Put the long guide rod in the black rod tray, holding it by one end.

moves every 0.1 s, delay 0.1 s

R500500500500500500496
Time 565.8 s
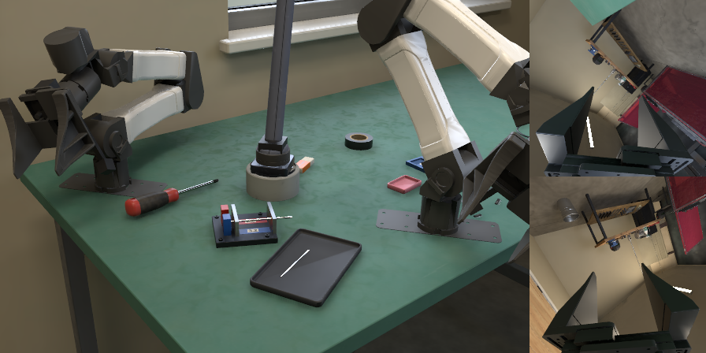C524 R414589447478528407591471470075 L568592405442528424575555463075

R505498495501497501500
R512495487504492503497
R525493479506485506500
R536491474507479508496
R547491476507475510500
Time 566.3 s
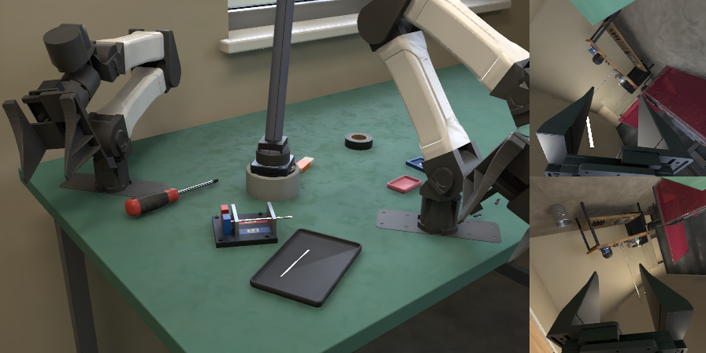C524 R421589442490535407596477481064 L568592405442528424575555463075

R555493480508472511496
R560495488508470512500
R561499494508469513496
R562500500507468514500
R560502505506469514497
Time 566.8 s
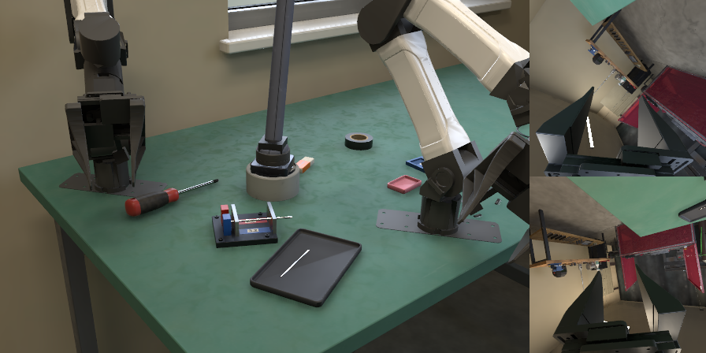C524 R449589436526550418596496527056 L568592405442528424575555463075

R560504510506468514500
R559506514505467513496
R561507517504466513500
R560508520503467513496
R558509522502468513500
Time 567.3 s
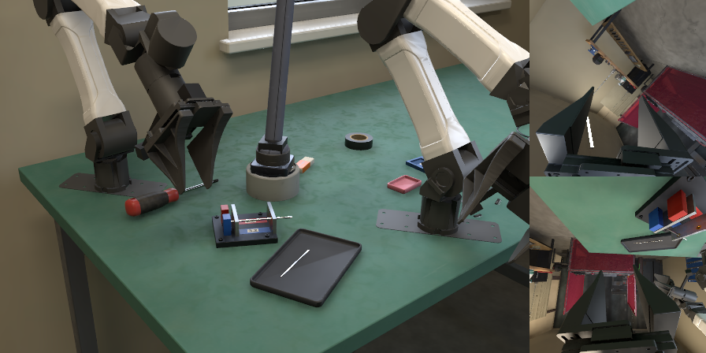C524 R478592442551565444567511574045 L568592405442528424575555463075

R557511525501467513496
R554513525500466513500
R548515525500467513497
R539516522500470511500
R530516519499473510496
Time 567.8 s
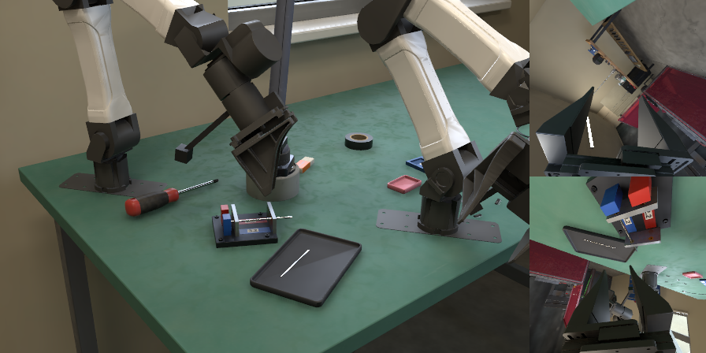C524 R502597452558576472521520596038 L568592405442528424575555463075

R521515514499477508500
R513513509499483506500
R506510506500489504500
R504507504
R503504502
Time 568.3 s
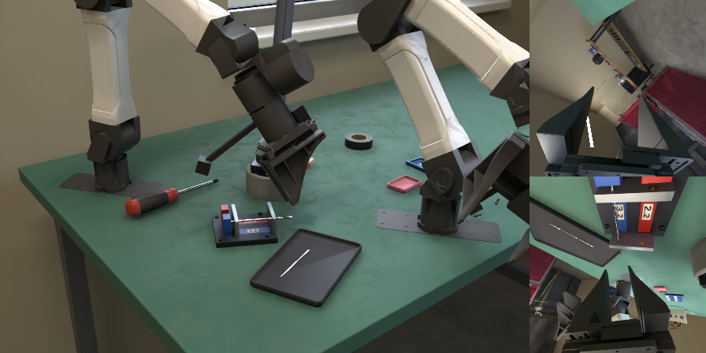C524 R511604457555583489485522596034 L568592405442528424575555463075

hold
R503501501
hold
R503501501500499499491
R501506501502500499500
R497515500505503498491
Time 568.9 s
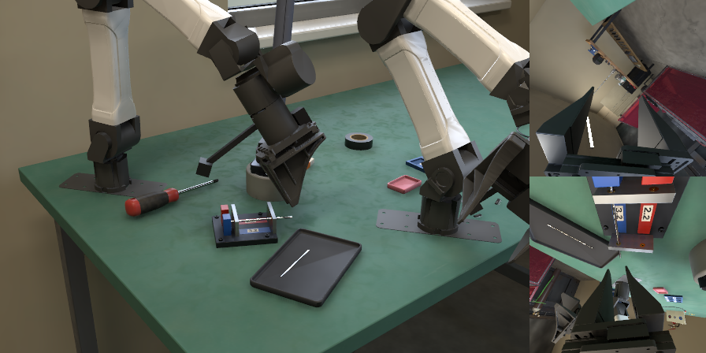C524 R511605457554583489485522596025 L568592405442528424575555463075

R494520501507505498500
R494519500506506499500
R498512500504504499500
R499508500
hold
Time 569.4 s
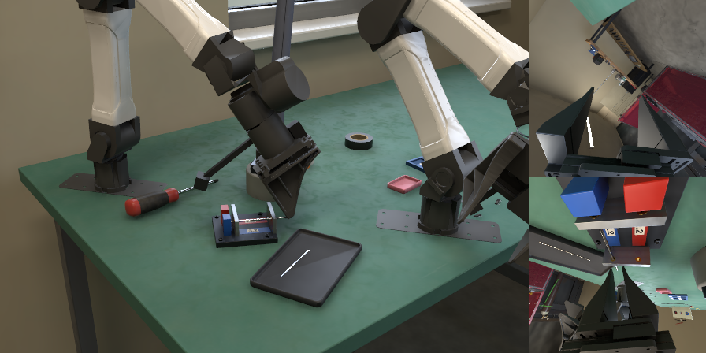C524 R510610457557582492492516598016 L568592405442528424575555463075

hold
hold
R499506500502501500500
R498507500502501500484
hold
R499505500
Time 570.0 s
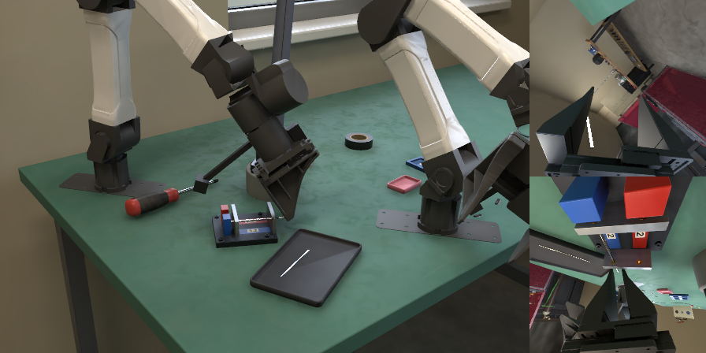C524 R510611457557582492493515599004 L568592405442528424575555463075

hold
R500504501
R506502501501501500500
R513500500500501499500
R522499501
R529500503
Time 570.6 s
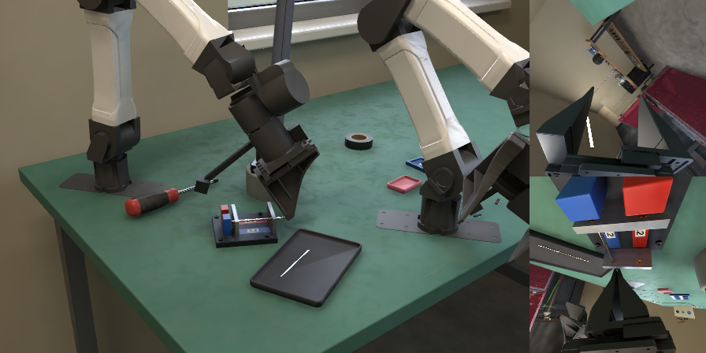C524 R511611457557582492493515599002 L568592405442528424575555463075

R535501504499500499500
R535502504500500500500
R534501504
R531500504500499500500
R521498499501493500500
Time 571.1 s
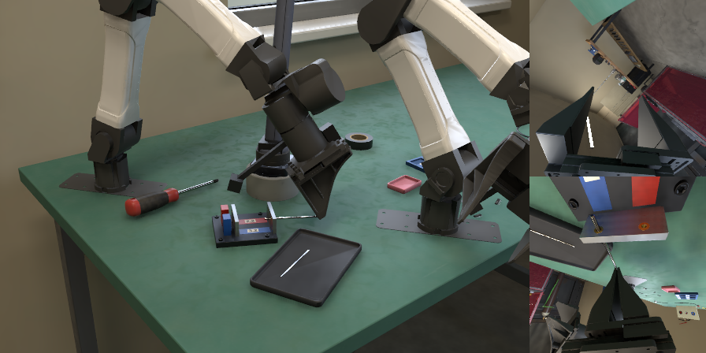C524 R525612459557582492493515599001 L568592405442528424575555463075

R512496492502487500500
R505496487502483500500
R500497480502483500500
R496498474503483500500
R494499471503484500500
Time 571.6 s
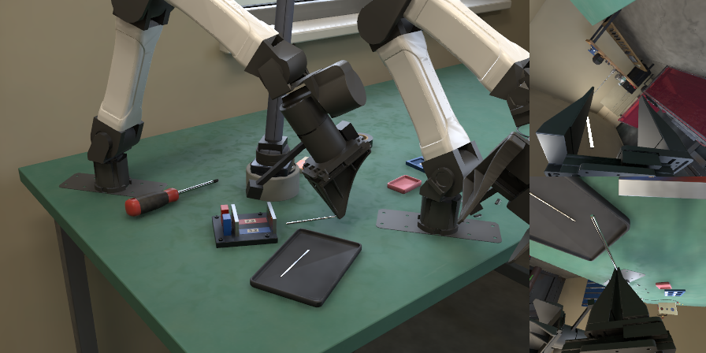C524 R530610455557582505473513595002 L568592405442528424575555463075

R494500471503484500500
R493502472503483500500
R494505477503483500500
R494507482503483500500
R496507489503485500500
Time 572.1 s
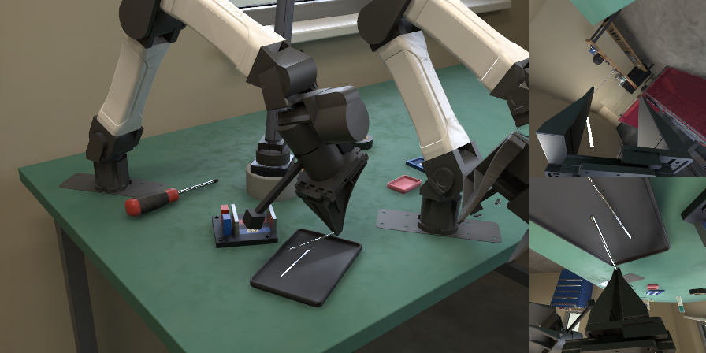C524 R527610442553581524447509584002 L568592405442528424575555463075

R498506493502488499500
R500506496502492499500
R500506498
R501504499501499500500
hold
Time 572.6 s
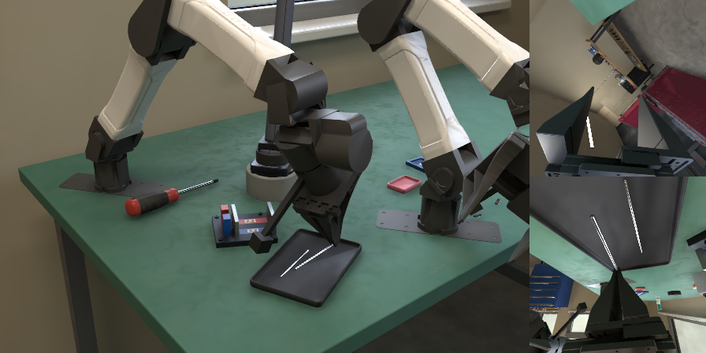C524 R526612439548580535433508573002 L568592405442528424575555463075

hold
R499510499500500501500
R498517500
R497518499
R498514501500500501500
hold
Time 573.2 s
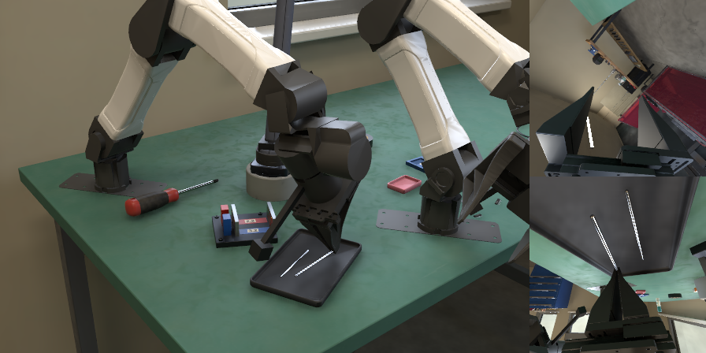C524 R526615439548581535433508573002 L568592405442528424575555463075

hold
R497508500500501502512
R497505500
R495496499500500502500
R494483500500500501518
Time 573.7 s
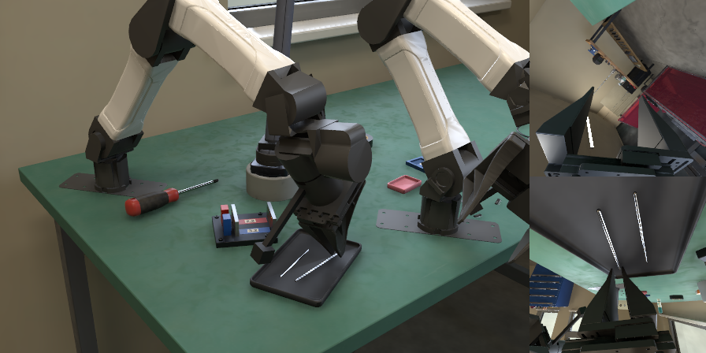C524 R527615438549580534433510573014 L568592405442528424575555463075

R492465497500500500500
R490452493499500498518
R490451489
R492461490
R495476494
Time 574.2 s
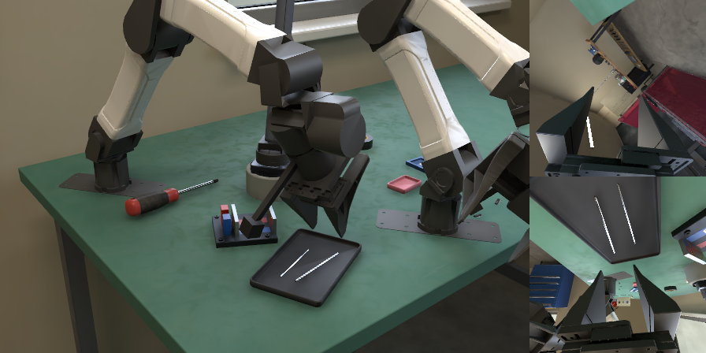C524 R522603437547581535432507573050 L568592405442528424575555463075

R498486498
hold
hold
hold
hold
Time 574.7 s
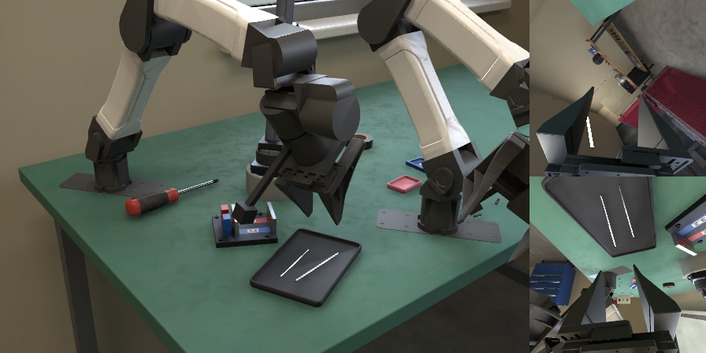C524 R520599436547581535432508573050 L568592405442528424575555463075

hold
hold
hold
hold
hold
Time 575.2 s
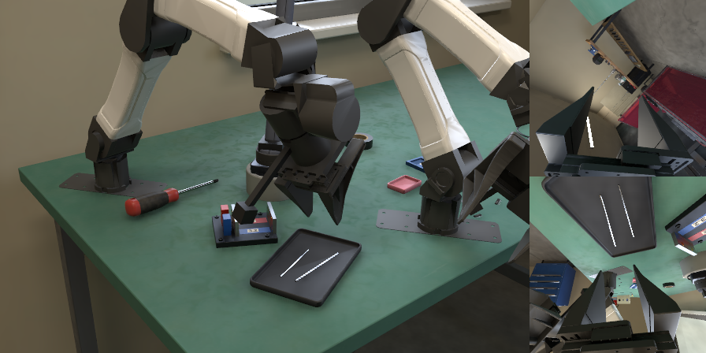C524 R520599436547581535432508573050 L568592405442528424575555463075

done
